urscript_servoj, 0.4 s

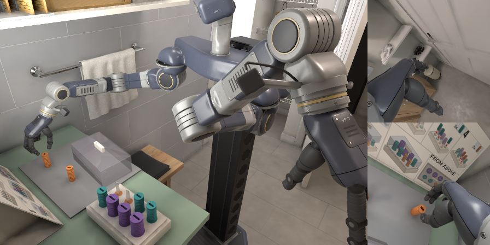R joints 63 74 -76 76 68 -63 5, 593 -383 96, 0 0 -100, 100 9 0, 32, tips 15 23 125, 24 70 126, 6 71 126, -10 40 66, -21 39 60. L joints 9 113 46 61 -90 -101 -4, 420 546 456, -1 0 -100, -26 -97 0, 96, tips 15 12 123, 21 -106 124, 4 -106 125, -13 -107 122, -28 -104 102. Torso joints 576. Base. Camera 725 605 736, -57 -64 -51, -76 65 3
servoj([1.1043, 1.2885, -1.3190, 1.3322, 1.1839, -1.0956, 0.0786]) # right
rq_move(170) # right
set_thumb([0.015, 0.023, 0.125]) # right
set_index([0.024, 0.070, 0.126]) # right
set_middle([0.006, 0.071, 0.126]) # right
set_ring([-0.010, 0.040, 0.066]) # right
set_little([-0.021, 0.039, 0.060]) # right
servoj([0.1538, 1.9684, 0.8040, 1.0706, -1.5629, -1.7687, -0.0746]) # left
rq_move(0) # left
set_thumb([0.015, 0.012, 0.123]) # left
set_index([0.021, -0.106, 0.124]) # left
set_middle([0.004, -0.106, 0.125]) # left
set_ring([-0.013, -0.107, 0.122]) # left
set_little([-0.028, -0.104, 0.102]) # left
set_torso([0.576])
set_base([0.000, 0.000, 0.0000])

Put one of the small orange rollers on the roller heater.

servoj([1.1009, 1.2864, -1.3203, 1.3324, 1.1799, -1.0944, 0.0825]) # right
rq_move(169) # right
set_ring([-0.010, 0.040, 0.067]) # right
